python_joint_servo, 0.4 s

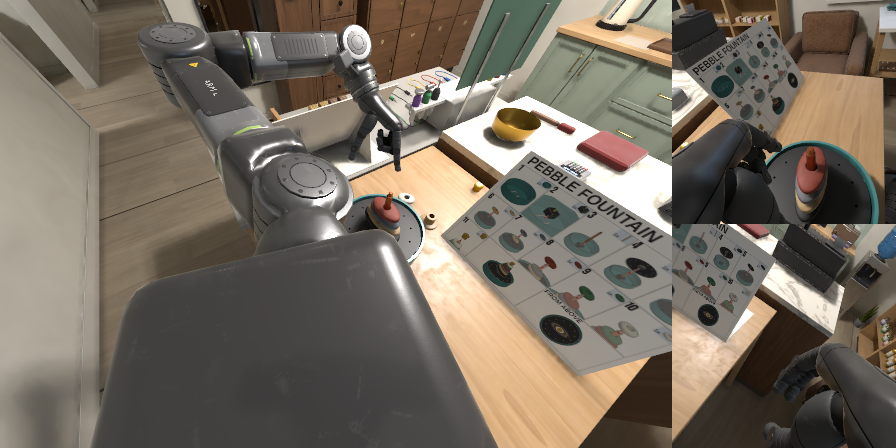R joints 93 90 -74 129 -85 67 -155, 348 -299 304, -4 13 -99, 94 33 0, 30, tips 15 24 124, 24 69 125, 6 70 125, -10 40 66, -22 40 60. L joints 75 117 -80 108 141 -76 -43, 205 441 252, -26 -39 -88, -82 58 -1, 67, tips 16 10 123, 15 -101 125, 6 -43 74, -10 -41 64, -21 -39 59. Torso joints 385. Base. Head 75 56. Camera 7 69 605, 15 53 -83, 96 -26 0
right.servo_j([1.623, 1.562, -1.289, 2.248, -1.482, 1.178, -2.711])
right.gripper.move(0.030)
right.move_thumb(0.015, 0.024, 0.124)
right.move_index(0.024, 0.069, 0.125)
right.move_middle(0.006, 0.070, 0.125)
right.move_ring(-0.010, 0.040, 0.066)
right.move_little(-0.022, 0.040, 0.060)
left.servo_j([1.303, 2.042, -1.396, 1.888, 2.464, -1.318, -0.744])
left.gripper.move(0.067)
left.move_thumb(0.016, 0.010, 0.123)
left.move_index(0.015, -0.101, 0.125)
left.move_middle(0.006, -0.043, 0.074)
left.move_ring(-0.010, -0.041, 0.064)
left.move_little(-0.021, -0.039, 0.059)
torso.move(0.385)
base.move(0.000, 0.000, 0.000)
head.move(1.305, 0.983)

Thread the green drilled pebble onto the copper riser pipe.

right.servo_j([1.622, 1.560, -1.289, 2.246, -1.483, 1.178, -2.711])
right.move_thumb(0.015, 0.023, 0.124)
right.move_ring(-0.010, 0.040, 0.065)
right.move_little(-0.022, 0.040, 0.059)
left.servo_j([1.304, 2.301, -1.564, 1.940, 2.469, -1.005, -0.619])
left.move_thumb(0.016, 0.010, 0.124)
left.move_index(0.015, -0.104, 0.124)
left.move_ring(-0.010, -0.041, 0.066)
